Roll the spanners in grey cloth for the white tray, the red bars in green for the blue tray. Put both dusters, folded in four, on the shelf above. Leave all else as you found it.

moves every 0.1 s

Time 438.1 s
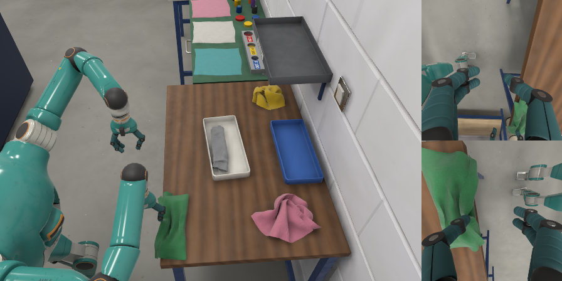C548 R446743386498600500400498495076t500453646i512546647m488546647e439697313 L423731454500600500600500507042t500530646i512471647m488471647e375674511

hold
hold
hold
R500500497500500498500t500502500i500498500m500499500 L504502495500500498500
R500500493500500496500t500506500i500495500m500496500 L508504488500500496500
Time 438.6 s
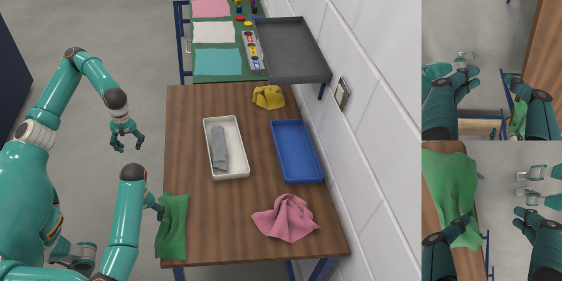C548 R446743385499600500400499495076t500453646i512546647m488546647e439697312 L423731453501600500600499507042t500530646i512471647m488471647e375674511

R501501489501500494500t500501500i500499500m500499500 L513506481501500495500
R501502487501499493500t500506500i500495500m500494500 L517508477501500493500
R501502485500499492500t500503500i500497500m500497500 L519510474501500492500
R501502484500499491500t500504500 L520511472500500491500t500499500i500501500m500501500
R501503484501499490500t500509499i500492500m500493500 L521511470500501491500
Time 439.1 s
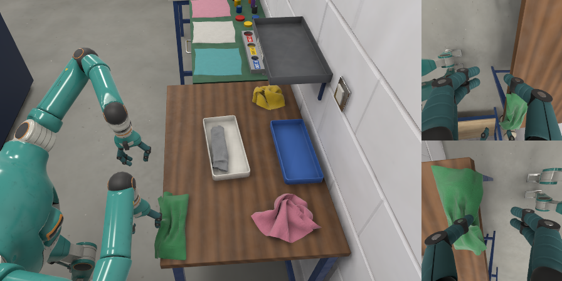C548 R446743379511599501401511494065t500459646i512541647m488541647e437697304 L431735442512599501599488507042t500530646i512471647m488471647e387671504

R502504484501500490500t500505500i500495500m500495500 L521511470500501491500e526492479
R502506484501500490500i500495500m500495500 L519513471501500489500
R502509484501499489500t500503500i500497500 L516517473501500488500
R503512485501500487500t500509498i500493499m500493499 L513522474501500487500
R504514486501500486500t500505500i500495500m500495500 L511523475500500485500
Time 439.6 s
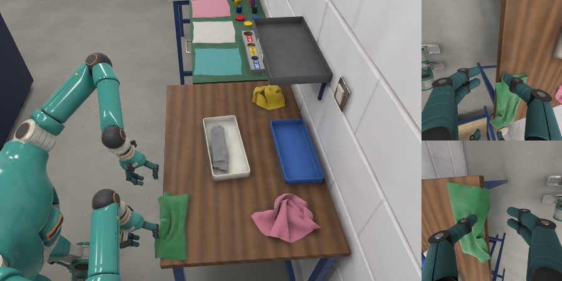C548 R448747370534594503406534494050t500467645i512534647m488535647e434698294 L443744425534594503594466506040t500529646i512472647m488472647e402669492

R503515487501500486500i500496500m500495500 L509523476500500485500
R503514488501500487500t500502500i500497500 L508521478500500487500
R503512491500500490500t500509498i500493499m500494499 L506517483500500490500
R502508494500500493500t500502500i500498500m500498500 L504513488500500492500e515506483
R500504497500500496500t500506499i500495499m500494499 L502507494
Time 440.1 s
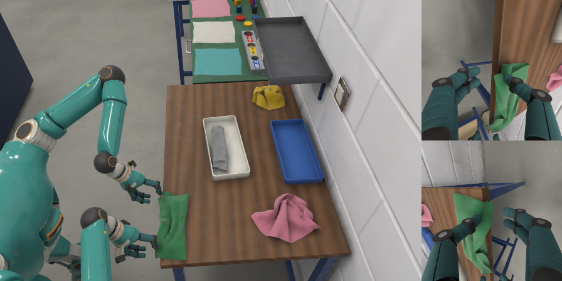C548 R450754364553585503416553494034t500475644i512526646m488528646e432703289 L447754414553585503584447506040t500529646i512472647m488472647e414673480

Rt500496501i500502500m500500501
R500501500500500500500t500496501i500502501 L500500500
hold
Rt500495501i500504501m500504500 Lt500502500i500498500m500498500
R501501502500500499500 L502500498501500498500
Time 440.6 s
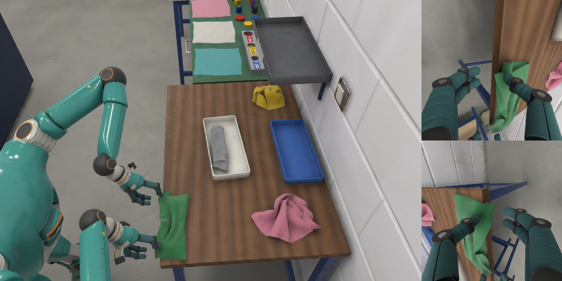C548 R450754364554584503416554495039t500471645i512528647m488527647e432703288 L447754414554584503584446506040t500529646i512472647m488472647e414674480

R502501503500500497500t500496500i500503500m500504500 L504501496501500497500t500504500i500496500m500496500
R503502504501500497500t500496500i500504500m500504500 L505501495500500497500
R503502504501500497500 L505501495500500497500t500504500i500496500m500496500
R503502504500500496500t500496500i500505500m500505500 L505501494500500496500m500497500
R502502503500500496500 L505501495500500496500t500503500i500497500m500497500
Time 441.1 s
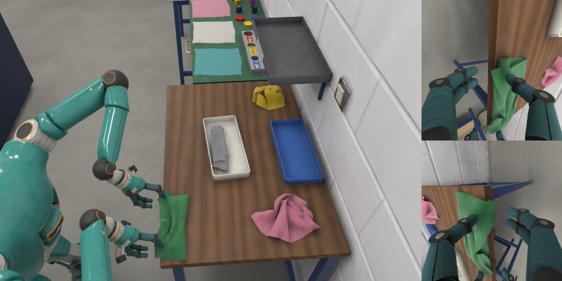C548 R452755366559581504420559495051t500465646i512534647m488533647e433704291 L450755411559581504580441505050t500534645i512467647m488467647e417675476

R503502503t500495500i500505500m500505500 L505501497
R504502502500500499500 L504501498500500499500m500498500
R505502501500500499500t500494500i500505500m500505500 L503501499500500499500
R505502501t500496500 L502500499t500501500i500499500
R506502501t500495500i500506500m500506500 L502500500
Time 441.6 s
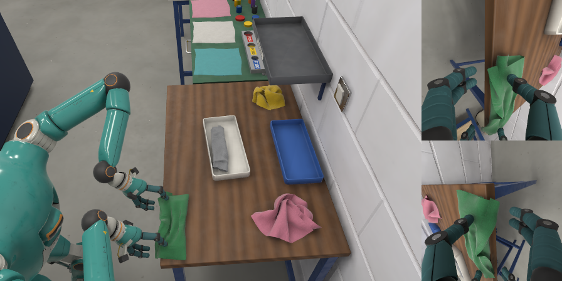C548 R454756367561579504421561495062t500459646i512539647m488539647e433706292 L452755410561579504579439505053t500536645i512466647m488465647e418676475

R506503501i500504500m500504500 L502500500
R505503500t500495500i500506500m500506500 L502501500
R505502500 L503501500i500499500m500499500
R506502500t500494500i500505500m500506500
R506502500 L503500501
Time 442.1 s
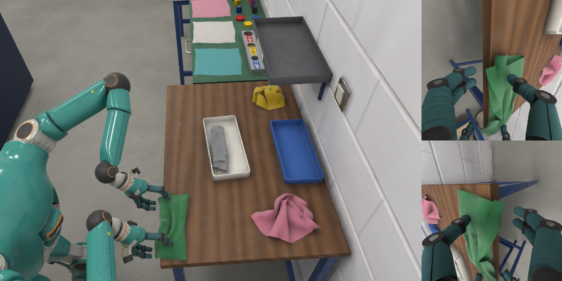C548 R457757367561579504421561495075t500454646i512546647m488546647e433706291 L453755410561579504579439505055t500536645i512465647m488465646e418676475

R507502501t500496500i500503500 L504500501
R508501501 L506500500
R511501501 L508500500
R512500501t500500499 L509500500e499496500
R510499501e500496499 L507499501e499497499
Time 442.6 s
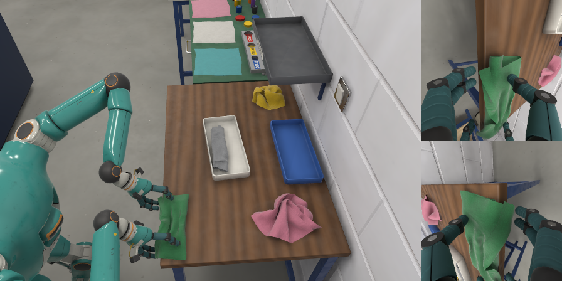C548 R462758367561579504421561495083t500449646i512549647m488549647e433707291 L456756410561579504579439505055t500536645i512464647m488464646e418676475

R507498500t500503500i500498500m500498500 L505498500t500499500i500501500
R503498500t500506501m500497500 Lt500496500i500503500m500503500
R500499500t500504501 L500499500t500497500
R498498500t500499500i500500499m500500499 Lt500495499i500504499m500504499
R498497500t500504500i500496500m500496500 L499498500t500498500i500503500m500503500
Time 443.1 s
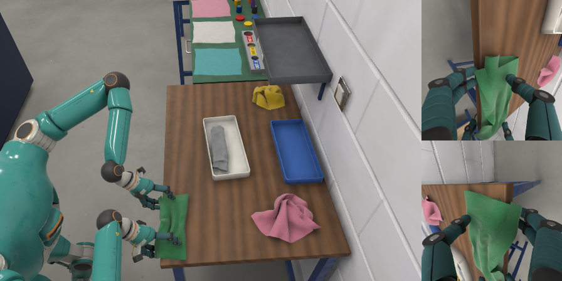C548 R464757367561579504421561495076t500453646i512547647m488547647e433705291 L458755410561579504579439505049t500533645i512467646m488467646e418676475

R498497500t500511499i500491500m500491500 L499498500t500495500i500503500m500503500
R497498500t500518498i500486499m500486499 L499498500t500499501
R497498500t500517498i500485499m500485499 L499498500t500497500i500502500m500502500
R497497500t500516497i500485498m500485498 L499498500t500493498i500506499m500506499
R497498499t500511498i500489499 L498498500t500498499i500501500m500501500
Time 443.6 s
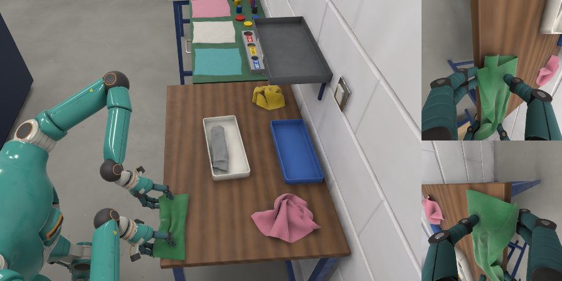C548 R462756367561579504421562495044t500470644i512532646m488532646e433704291 L457754410561579504579439505040t500528645i512471646m488471646e417675475

R498498499t500506499i500493499m500493499 L498498500t500494499i500504500m500504500
R499498499t500501500i500497500m500498500 L499498500t500500501i500500501m500500501
R499498500t500496502i500501501m500501501 L499498500t500496500i500504500m500504500
R498498500t500493502i500503501m500503501 L499498500t500501501i500501500m500501500
R498497500t500497502i500501501m500502501 L499498500t500496499i500505499m500504499
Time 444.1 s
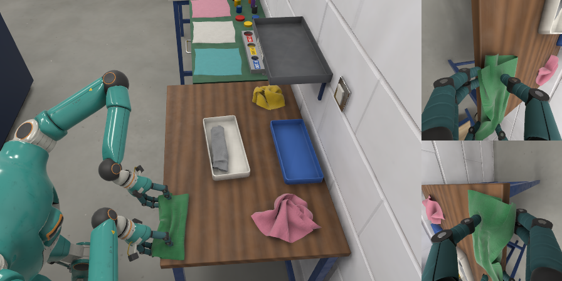C548 R461755367561579504421561495040t500471645i512529646m488529646e433704291 L456753410561579504579439505032t500524645i512475646m488475646e417674476

R498497500i500499501m500499501 L499498500t500500501i500502500m500502500
R497497500t500503500i500496500m500496500 L499498500t500497500i500503500m500502500
Ri500497500m500498500 L499498500t500500501m500502501
R499498500t500508498i500494498m500494499 Lt500497500i500502500m500502500
R499497500t500501500i500499500m500499500 L499499499t500492498i500506499m500506499
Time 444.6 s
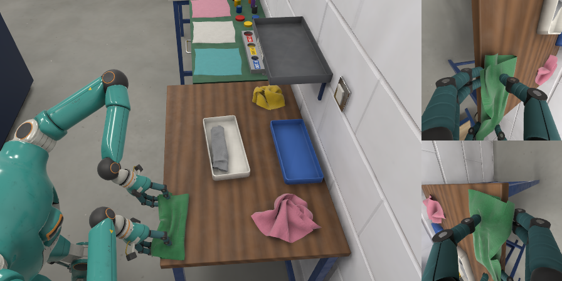C548 R460753367561579504421561495037t500472645i512527647m488527646e433703291 L456752410561579504579439505028t500522645i512478646m488477646e417674476

R498497500t500506499i500494499m500494499 Lt500499500i500501500m500502500
R498497500t500511497i500490498m500491498 L500499500t500497499i500503499m500503499
R499498500t500515495i500487497m500488497 L500498500t500500501i500502501m500501501
R499498500t500513496i500489497m500489497 Lt500499500i500501500m500501500
R499498500t500509497i500492498m500491498 L500499500t500494498i500504499m500504499
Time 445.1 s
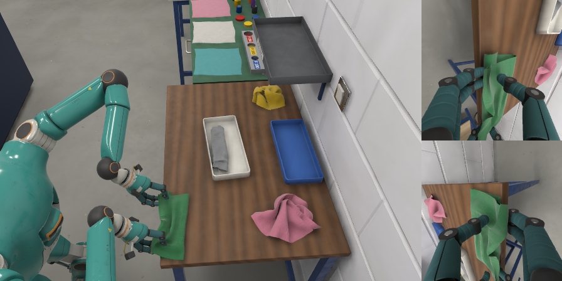C548 R459752367561579504421561495009t500489641i512514644m488515644e433702291 L455751410561579504579439505019t500518645i512482646m488481646e417673476

R499497500t500506499i500494499m500493499 L499499500t500501500i500501500m500501500
R499497500t500505499i500495499m500494499 L499498500t500496499i500503499m500503499
Rt500504500i500495500 Lt500501502i500501501m500501501
Rt500503500i500496500m500496500 Lt500499500i500501500m500501500
Rt500501501i500498501m500498501 Lt500493498i500506499m500506499
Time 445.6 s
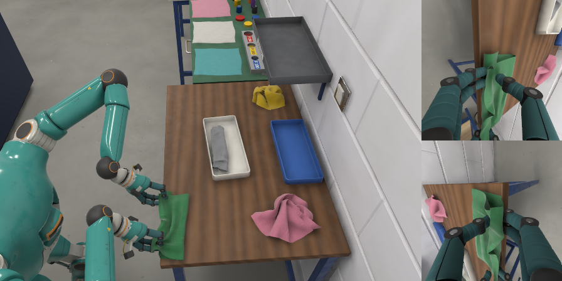C548 R459751367561579504421561495000t500495640i512507643m488508643e433701291 L455750410561579504579439505014t500515645i512484646m488483646e416673476

Rt500499502i500500501m500499501 Lt500499500i500501500m500501500
Rt500497502i500501501m500501501 Lt500495499i500504499m500504499
Rt500497502m500501501 Lt500505502i500498501m500499501
Rt500497502i500502501m500502501
Rt500497502m500502501
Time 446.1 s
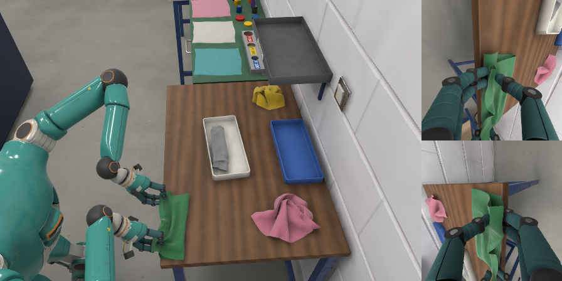C548 R459751367561579504421561495000t500492643i512508645m488509645e433701291 L455750410561579504579439505012t500515645i512486646m488486646e416673476

Ri500502501m500502501
Rt500498501i500502501m500502501
Rt500498501
R499501500t500498501i500502501 L500501500t500497499i500502499m500502499
Rm500501501 L500502500t500498500i500502500m500502500
R499501500 L500502500i500501500m500501500
R498501500t500502501i500498501m500498501 L500502500t500496498i500503499m500503499
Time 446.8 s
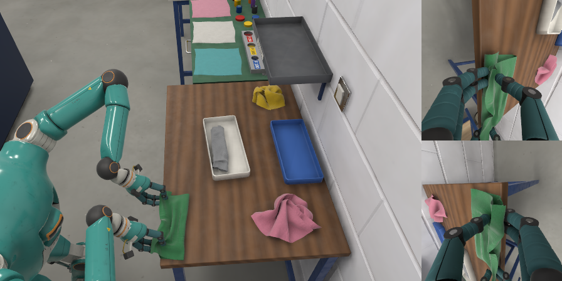C548 R458751367561579504421561495005t500488645i512511646m488511647e433702291 L455751410561579504579439505010t500514645i512487646m488487646e416673476

R497502499t500504500i500496500m500495500 L499502500t500496500i500504500m500504500
R497503499t500505500i500495500 L498503500
Rt500505500i500495500m500494500 Li500503501m500503501
Rt500505500i500495500m500495500 Lt500497501i500504501m500504501
Rt500505500i500495500m500495500 Lt500496500i500504500m500504500
